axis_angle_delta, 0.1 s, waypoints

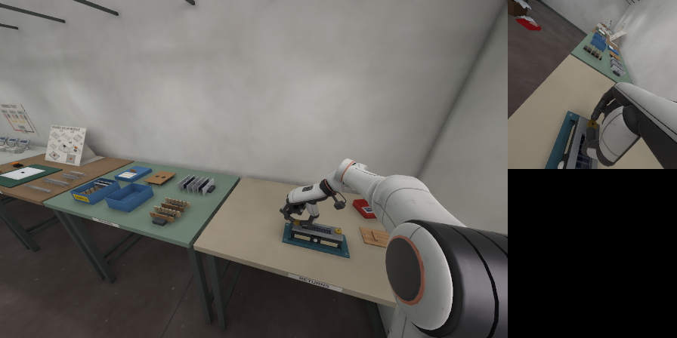R 576 78 63, -1 4 -100, 31 95 3, 7, tips 24 45 154, 25 85 156, 9 62 92, -14 58 82, -31 58 74. Base. Camera 32 171 576, 88 14 -45, 15 -99 0

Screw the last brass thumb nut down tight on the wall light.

position: 0.0 0.0 0.0; rotation: -0.01 -0.06 -1.00 20.2; gripper: 0.0; thumb: 0.1 0.4 -0.1; index: 0.1 -0.5 -0.2; middle: 0.0 0.2 -0.2; ring: 0.0 0.0 0.0; little: 0.0 0.0 -0.1
base: 0.0 0.0 0.0
